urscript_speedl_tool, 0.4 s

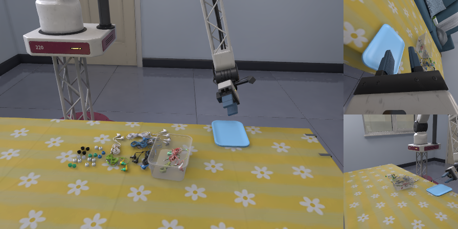R 231 481 916, -6 33 -94, -51 -82 -25, 36. Camera 558, 1 49 87, 100 -2 0

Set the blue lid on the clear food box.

speedl(in_tool([-0.064, -0.115, -0.099, -0.39, 0.17, -0.96]), a=5)
rq_move(156)
